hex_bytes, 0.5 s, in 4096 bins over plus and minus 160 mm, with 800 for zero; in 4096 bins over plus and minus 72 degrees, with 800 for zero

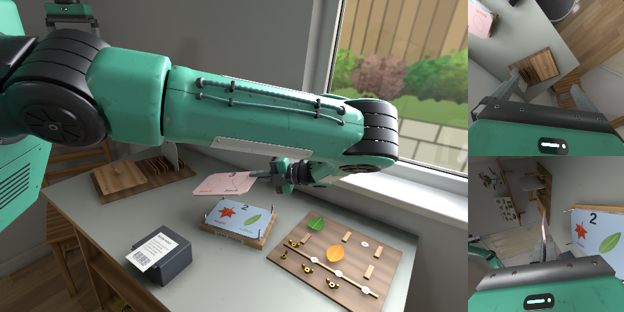R 71 442 740, -87 30 38, 27 95 -12, 3. L -470 73 854, 0 100 0, -100 0 -1, 110. Base. Camera 614, 1 45 90, 100 -1 0

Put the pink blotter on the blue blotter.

7B5A4B622800800800FEE800800800800800800000800800800
